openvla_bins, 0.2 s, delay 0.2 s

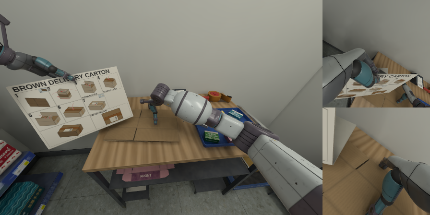R -60 56 766, -3 84 54, -24 -53 81, 119, tips 21 -33 140, 30 148 141, 6 150 142. L -423 -137 504, 80 36 48, 50 4 -86, 0, tips 20 -47 153, 28 -63 154, 6 -67 154. Base. Camera 535, 0 -79 -61

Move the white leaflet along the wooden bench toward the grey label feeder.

138 143 108 128 132 130 255 128 128 128 127 128 128 128 128 128 128 128 128 128 128 128 0 128 128 128 128 128 128 128 128 128 128 128 128
